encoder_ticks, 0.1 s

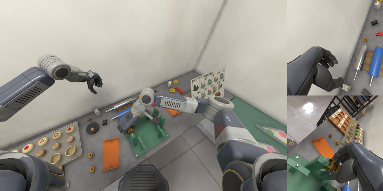R joints 17 70 -88 95 96 -66 -53, 325 79 1003, 4 4 -100, -56 83 1, 22, tips 17 27 125, 21 65 126, 4 64 126, -12 77 122, -27 79 109. L joints 67 89 -76 104 76 -70 28, 512 269 1142, 0 0 -100, -98 17 0, 40, tips 15 -19 124, 21 -74 125, 4 -75 126, -12 -75 122, -28 -77 110. Torso joints 670. Base. Head 0 48. Camera 113 2 1529, 67 0 -75, 0 -100 0
2243,2840,1044,3134,3145,1293,1451,22,17,27,125,21,65,126,4,64,126,-12,77,122,-27,79,109,2813,3060,1181,3232,2908,1246,2365,40,15,-19,124,21,-74,125,4,-75,126,-12,-75,122,-28,-77,110,670,0,0,2048,2049,2595

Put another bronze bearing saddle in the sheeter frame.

2246,2811,1017,3117,3124,1314,1427,7,18,49,118,20,53,122,5,54,122,-12,77,122,-27,79,109,2813,3059,1180,3233,2907,1247,2365,41,15,-19,124,21,-74,125,3,-75,126,-12,-75,122,-28,-77,110,671,0,0,2048,2049,2595
